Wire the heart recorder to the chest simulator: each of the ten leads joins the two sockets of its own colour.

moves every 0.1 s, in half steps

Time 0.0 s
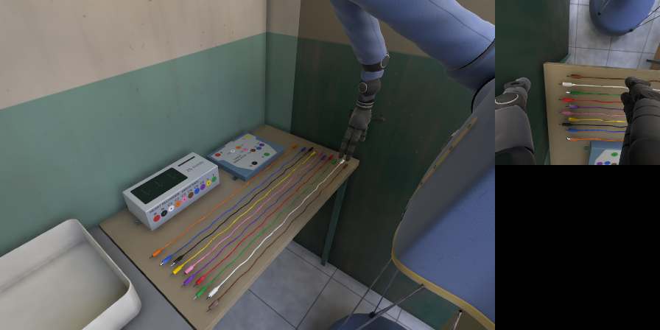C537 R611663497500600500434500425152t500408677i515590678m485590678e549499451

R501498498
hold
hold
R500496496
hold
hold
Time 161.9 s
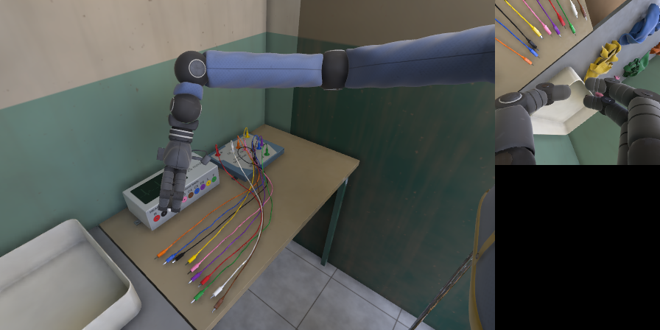C537 R447631376480585451529458414019t500479659i515520660m485520660e565570457

R555590425556470512500
R566590434555470514500
R569590438553466518500e469492474
R561590447547466522500e473480482
R546588452539464525500e481496483
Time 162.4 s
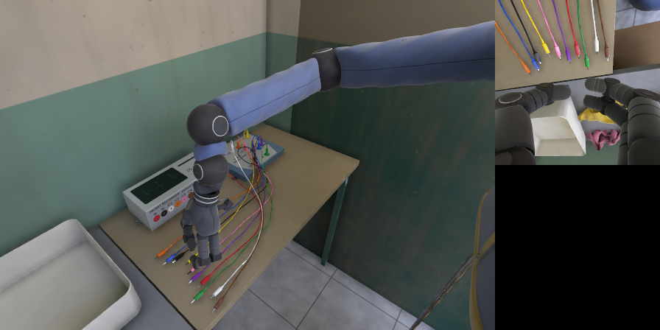C537 R463657361473596489558507419019t500479659i515520660m485520660e557567451

R525584456530464527500e497528486
R507574462523466529500e510542491
R500552474514476523500
R501530483507486514500
R499512491503494508500
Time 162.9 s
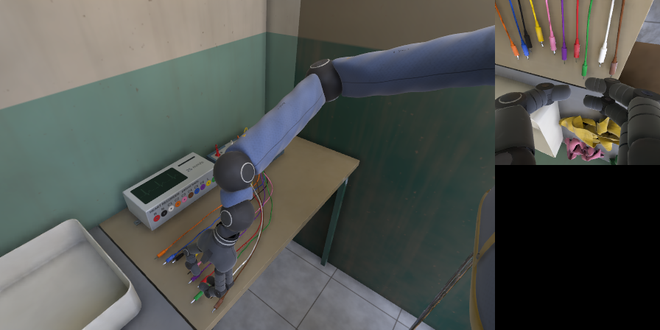C537 R464673355457590497571532437019t500479659i515520660m485520660e557574448

R500502494501498503500
R500498496
hold
hold
R499500497499500497500
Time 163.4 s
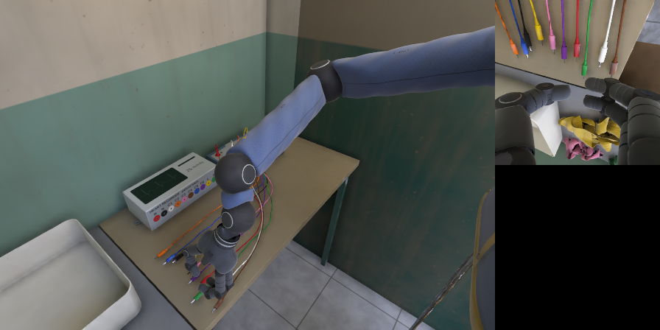C537 R464673354457590497571532437019t500479659i515520660m485520660e557575448

R494514498498500488500
R488528497498502478500
R487534495499504471500
R487536495500504468500
R488536497500502468500
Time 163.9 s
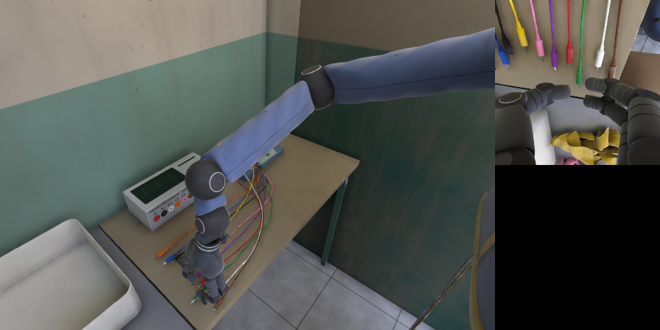C537 R461682354479598495575513435019t500479659i515520660m485520660e549576439

R488536497499504471500
R493538497501502483500
R495538496
R499530497
R503522499
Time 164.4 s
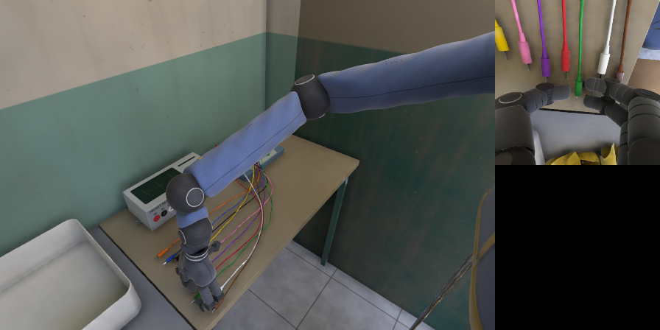C537 R460692354489599495575505434019t500479659i515520660m485520660e544579430

R508512506
R515502515
R519498521
R519498521
R510492508
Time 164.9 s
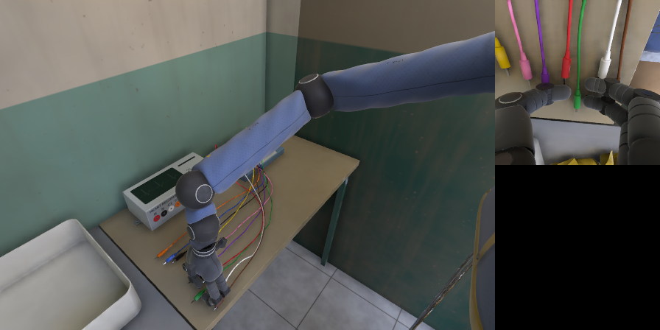C537 R464693359489599495575505434019t500479659i515520660m485520660e547580434

R500488496
R492492488
R491502485
R494508489
R498508495
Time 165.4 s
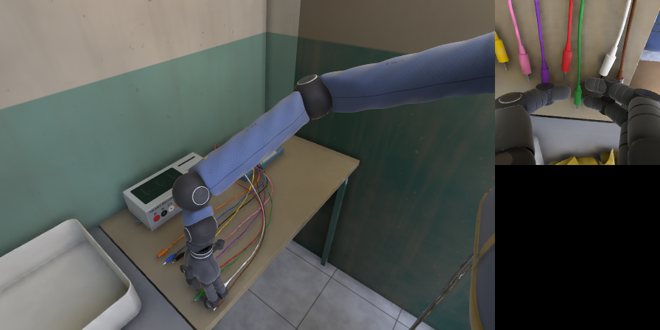C537 R462693357489599495575505434019t500479659i515520660m485520660e546580432

R501506498
hold
hold
hold
R501504498
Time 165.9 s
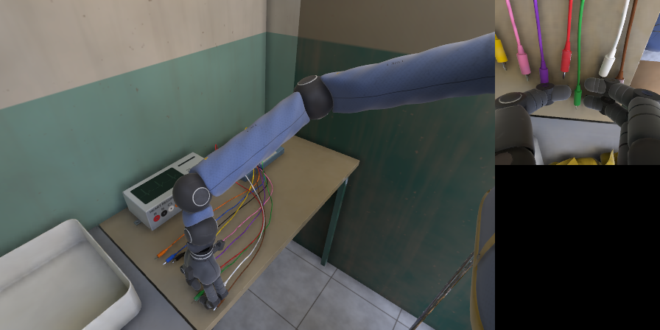C537 R462693357489599495575505434019t500479659i515519659m485520660e546580432

R501506498i500501501
hold
Ri500502502
Rt500499500
Ri500503503
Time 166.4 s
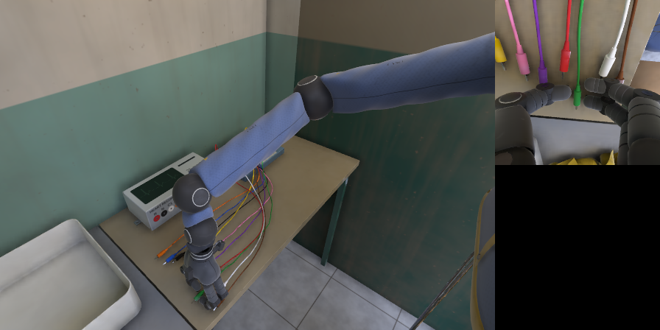C537 R462693357489599495575505435018t500479658i515519659m485520660e546580432

hold
Rt500503501i500499503m500497500
R502502501500502500500t500502500i500501501m500498499
R503500499t500504498i500498500m500497498
Rt500505497i500496499m500495498
